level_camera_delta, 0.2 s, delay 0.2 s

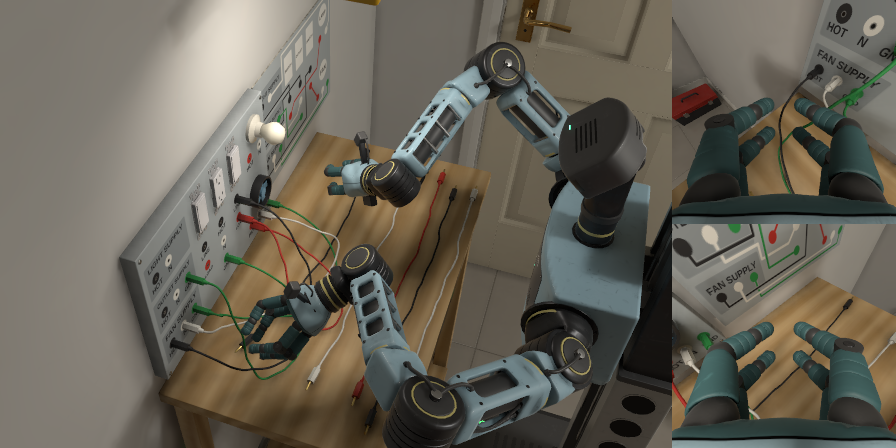R 15 1023 1146, -44 55 71, 88 10 46, 20, tips 19 -18 131, 19 18 131, -19 18 131, -19 -18 132. L -127 1031 736, -83 48 -30, -40 -11 91, 20, tips 19 18 131, 19 -18 131, -19 -18 131, -19 18 131. Base. Camera 1169, 0 71 70, 100 0 0

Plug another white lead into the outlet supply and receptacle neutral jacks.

R568538571496541495499i500500500m500500500r500500500 L575539514494456497499i500501500m500500500r500500500 B500500500
